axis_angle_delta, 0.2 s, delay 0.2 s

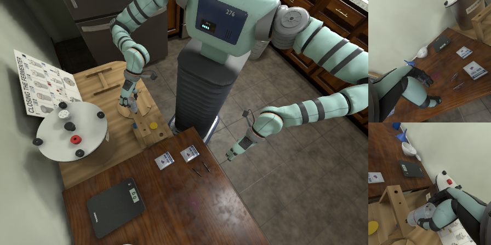R 438 -194 231, 0 0 -100, 100 -9 0, 31, tips 13 17 104, 18 60 105, 3 60 105. L 411 289 223, 0 0 -100, -97 26 0, 32, tips 13 -17 104, 17 -61 105, 3 -62 105. Base. Camera 696 170 868, -41 -16 -90, -50 87 7

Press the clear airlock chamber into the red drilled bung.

right position: 4.1 -0.3 6.3; rotation: -0.12 0.13 -0.98 0.5; gripper: 1.6; thumb: 0.2 2.1 -0.6; index: -0.1 -1.3 -0.4; middle: 0.0 -0.8 -0.3
left position: 0.0 0.0 0.0; gripper: 3.3; thumb: 0.0 0.0 -0.1; index: 0.0 0.0 0.0; middle: 0.0 0.0 0.0
base: 0.0 0.0 0.0
